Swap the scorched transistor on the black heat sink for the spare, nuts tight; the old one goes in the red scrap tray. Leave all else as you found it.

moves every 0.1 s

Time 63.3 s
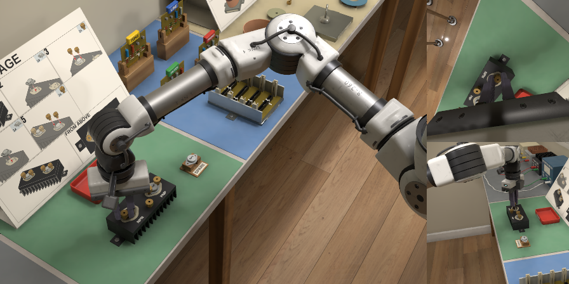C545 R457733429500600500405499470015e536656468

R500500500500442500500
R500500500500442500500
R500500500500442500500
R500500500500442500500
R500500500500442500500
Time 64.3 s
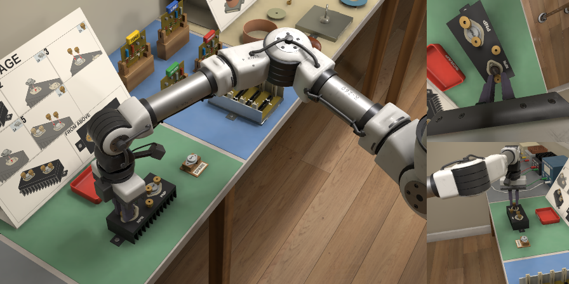C545 R457733429500600500575500434015e536665471

R500500500500442500500
R500500500500442500500
R500500500500442500500
R500500500500442500500
R500500500500442500500
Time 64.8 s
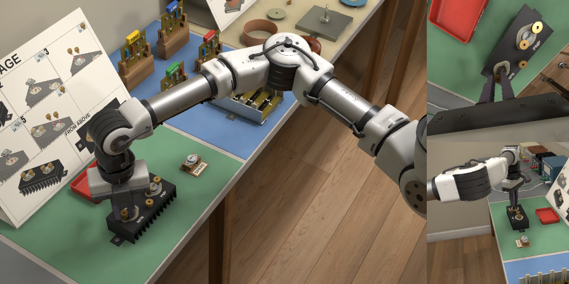C545 R457733429500600500594500533015e536669471

R500500500500442500500
R500500500500442500500
R500500500500442500500
R500500500500442500500
R500500500500446500500
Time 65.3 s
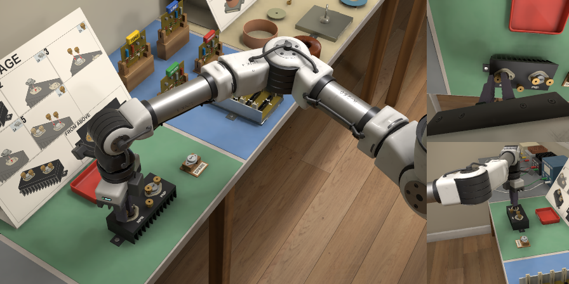C545 R457733428499600500517500599015e536671472

R500500500500466500500
R500500500500487500500
hold
hold
R500500500500500500510
R500500500500500500508
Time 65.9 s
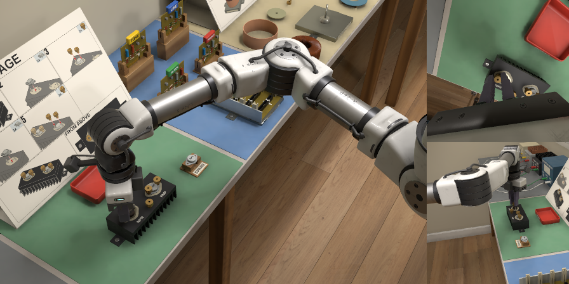C545 R457733428499600500487500599015e536672472

hold
hold
R500500500500504500500
R500500500500524500500
R500500500500544500500
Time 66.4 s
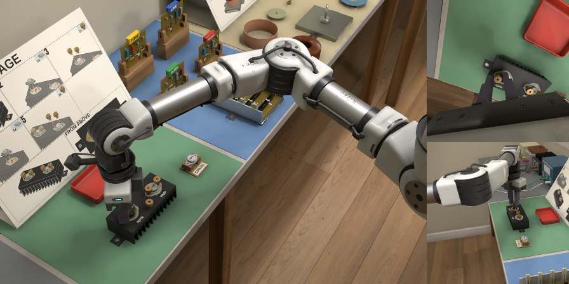C545 R457733429499600500501500600023e536671472

R500500500500555500500
R500500500500557500500
R500500500500557500500
R500500500500557500500
R500500500500558500500
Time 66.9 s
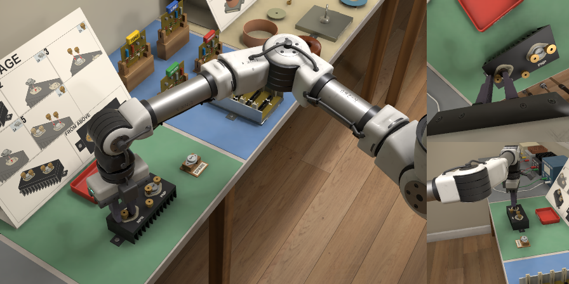C545 R457733429500600500586500552023e536669471

R500500500500558500500
R500499500500557500500
R500499500500557501500
R500500500500557501500
R500500501500557500500
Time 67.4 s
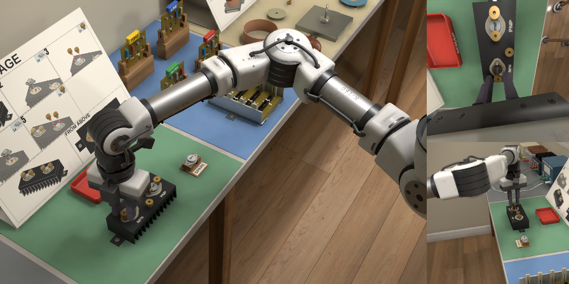C545 R457733429499600500588501452023e536666471

R500500500500557500500
R500500499500558500500
R500500500500558500500
R500500501500557500500
R500500500500557500500
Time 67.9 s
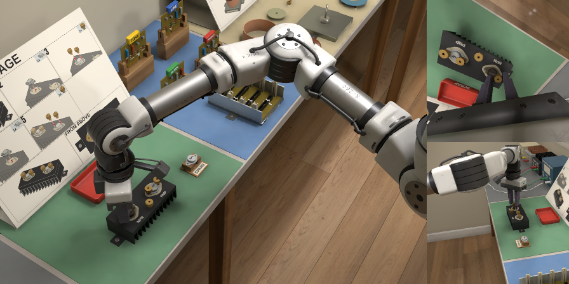C545 R457733429500600500502500400023e536662470

R500500500500555500500
R500499500500543500500
R500500500500528500477
R500501500500514500500
hold
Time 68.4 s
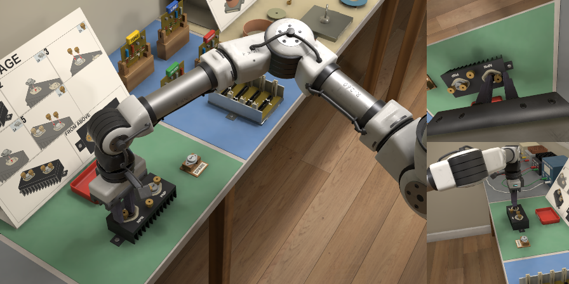C545 R457733429500600500440500420023e536659469

hold
hold
hold
R500499500500496500500
R500499500500476500500
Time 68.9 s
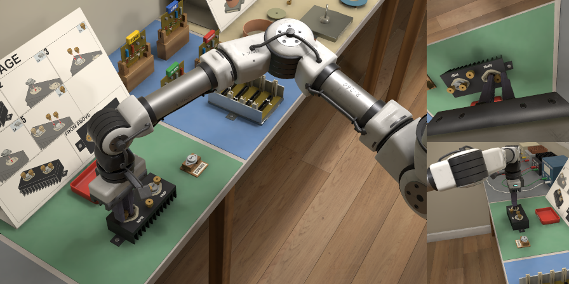C545 R457733429500600500444500417015e536659469

R500499500500454500500
R500499500500443500500
R500499500500441500500
R500499500500440500500
R500499500500440500500
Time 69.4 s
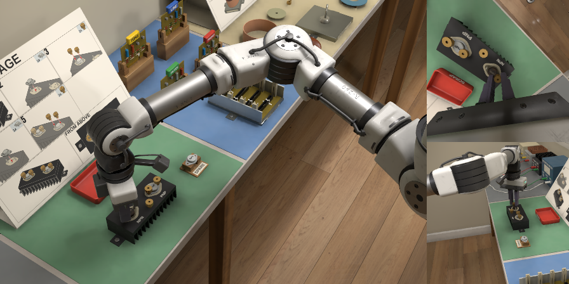C545 R457733428500600500543500410015e536663470

R500499501500440500500
R500499501500440500500
R500499501500440500500
R500499501500440500500
R500499501500441500500
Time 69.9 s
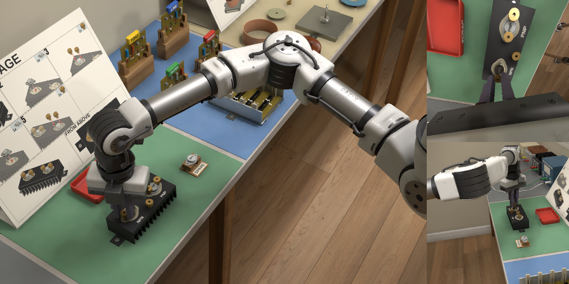C545 R457733428500600500600500497015e536667471

R500500501500441500500
R500499501500440500500
R500499501500440500500
R500499501500440500500
R500498501500440500500
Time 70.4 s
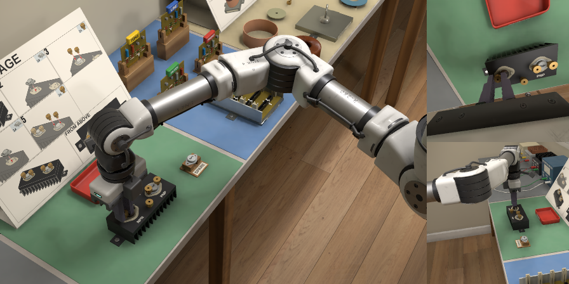C545 R457732429499600500549501587015e536670472

R500497500500440500500
R500498500500445500500
R500499500501465500500
R500499500501486500500
hold
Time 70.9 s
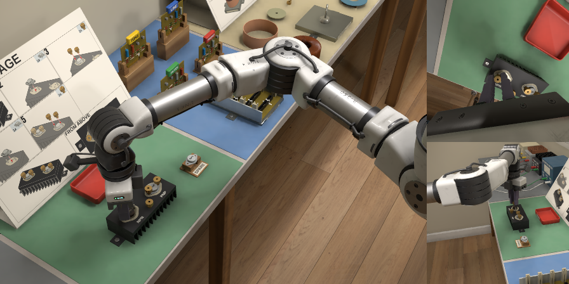C545 R457731429499600500486500599015e536671472

hold
R500498500
R500496500500504500500
R500495500500525500500
R500496501500546500500
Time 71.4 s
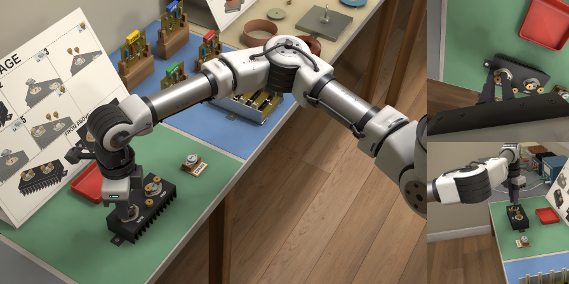C545 R457730429500600500511500599015e536670471

R501496505500552500500
R502497510499549500500
R503498517499547500500
R503499523500546500500
R504501525500545500500
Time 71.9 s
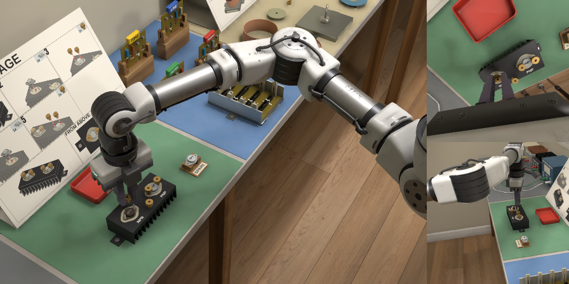C545 R458729437500600500584500555015e539667474

R504504523500545500500
R502508516500545500500
R501510509500542500500
R500509503500527500500
R500506501
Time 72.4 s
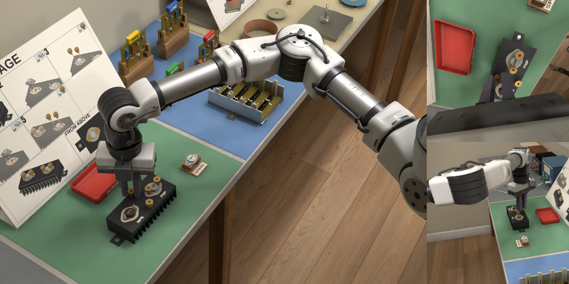C545 R459733443500600499600500493015e542667476

R500505500501502500500
hold
R500501499500500500500
hold
R500501500
hold
R500501500500500500510
R500501500500500500509
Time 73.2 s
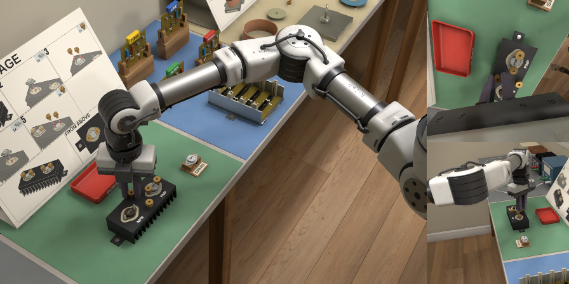C545 R459734443500600500600500492015e542667476

hold
hold
R500499500
R500493500
R500488499500501500506
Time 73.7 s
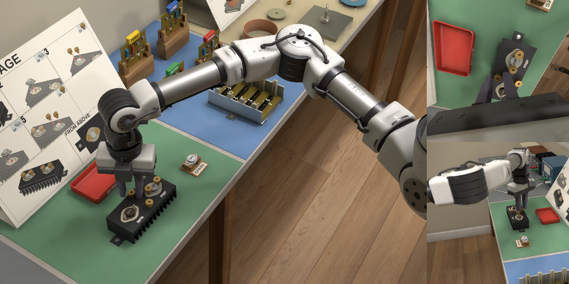C545 R459732443500600500600500492024e542667476

R500489495500509500500
R500493489500518500500
R500497482500522500500
R500499478500523500500
R499502479500522500500
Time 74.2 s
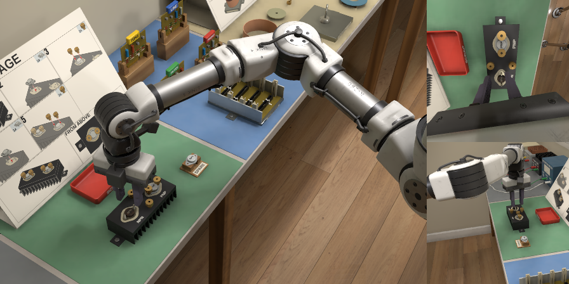C545 R459730435500600500591500459030e540664474

R499503485500521500500
R500503493500514500500
hold
hold
hold
R500506499
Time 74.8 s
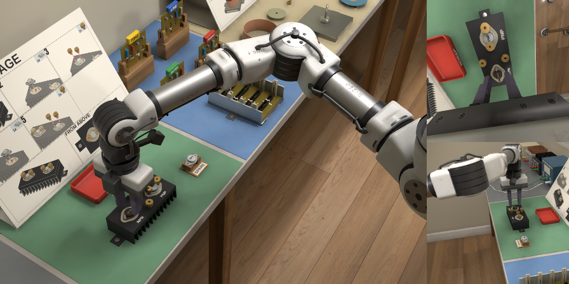C545 R459731432500600500584500445030e539663473

R500512499
R500512499
R500508500
hold
hold
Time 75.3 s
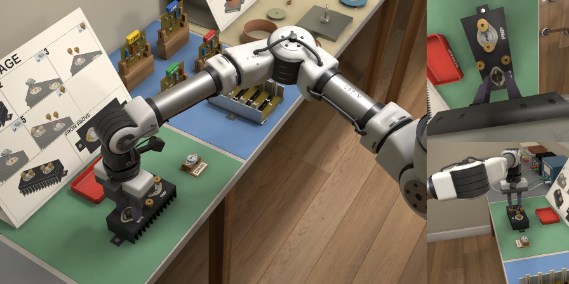C545 R459735432500600500584500445030e538666473

R500500500500500500470
hold
hold
hold
hold
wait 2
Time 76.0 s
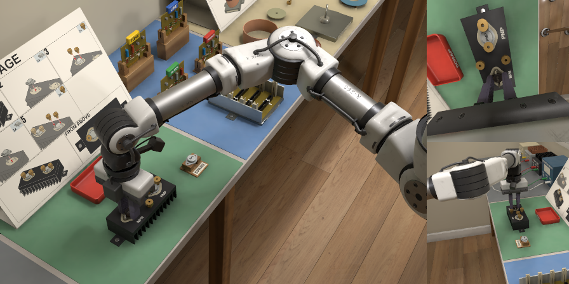C545 R459735432500600500584500445019e538666473

R500497500
R500493500
R500489500
R500487501
R498486502
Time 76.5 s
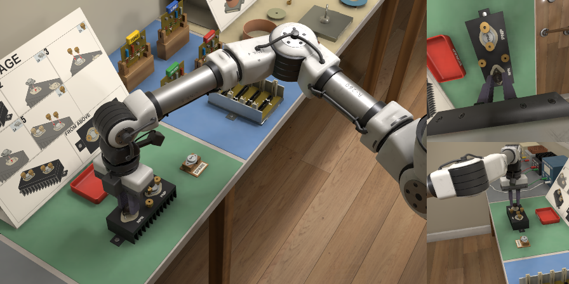C545 R459730432500600500584500445019e539664473

R495486505
R490489513
R484492521
R478496530
R474499535
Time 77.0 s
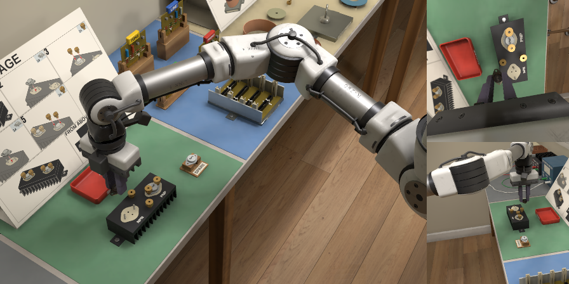C545 R451726442500600500584500445019e537663471

R471501538
R471502537
R476510532
R482518525
R489522515
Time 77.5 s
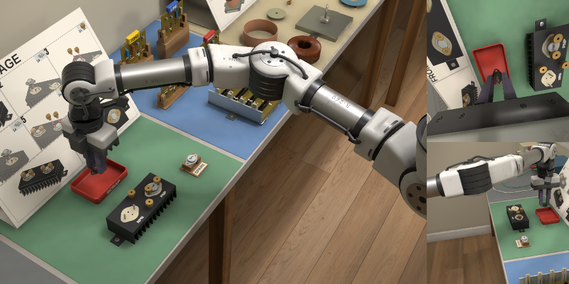C545 R439731459500600500584500445019e529669464

R494520506
R498512501
hold
R500500500
R500500500
R500501500
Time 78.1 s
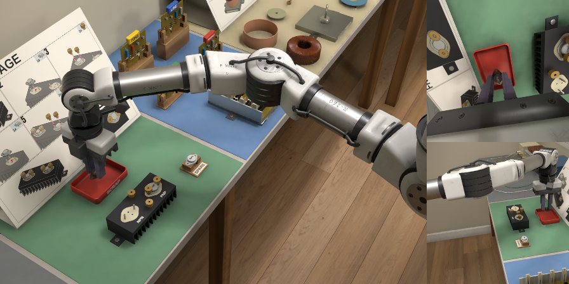C545 R438735460500600500584500445019e528672464

R500506500
R500512500
R500513500
R500511500
R500507500
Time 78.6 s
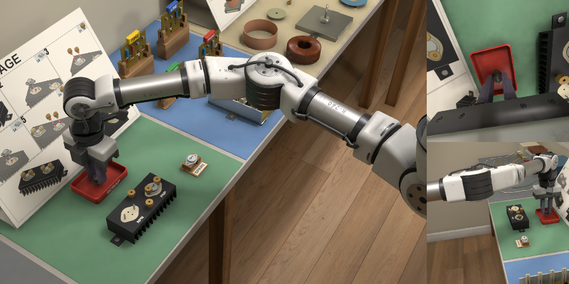C545 R438741460500600500584500445019e528674464

R500505500
hold
hold
R500501500499500500511
hold
R500501500500500500500
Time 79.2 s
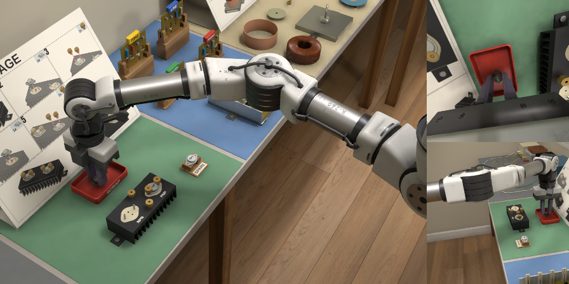C545 R438742460500600499584500445027e528675464

hold
R500498500
R500492500
R500486500
R502481500
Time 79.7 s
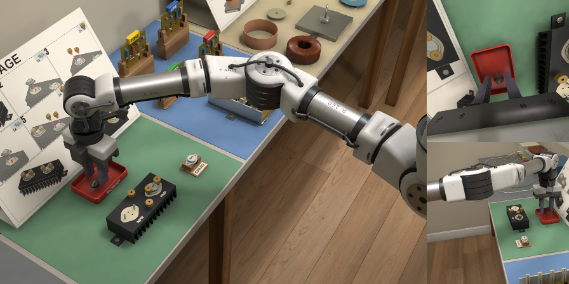C545 R438739460500600500584500445030e528674464

R505478501
R515477505
R526478508
R539486512
R549494515
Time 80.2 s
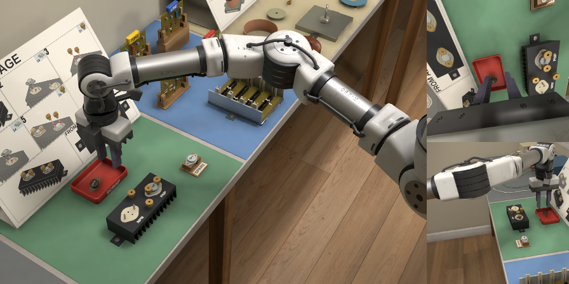C545 R449728463499600500584501445030e538666473

R554499517
R555500516
R555501516
R554502516
R548505514
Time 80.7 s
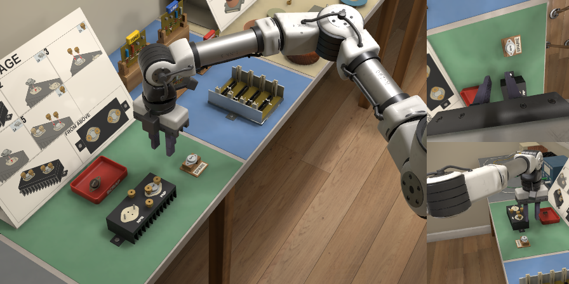C545 R477728471499600500584501445030e566662488

R539510512
R525516508
R513518504
R505513501
hold
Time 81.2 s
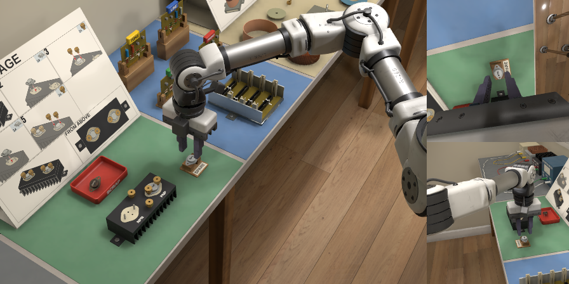C545 R489735474499600500584500445030e577664492

hold
hold
R500507500
R501514500
R501514500500501500500
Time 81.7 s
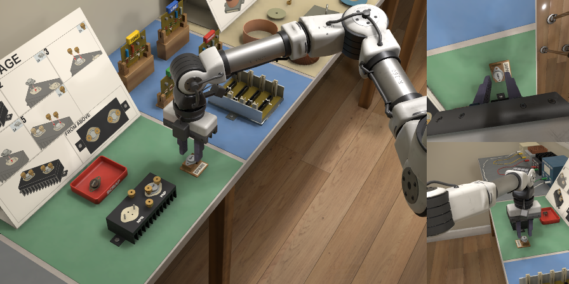C545 R490738474500600500584500445030e577666492

R500508501
R500503500
R500501500
R500501500500500500470
hold
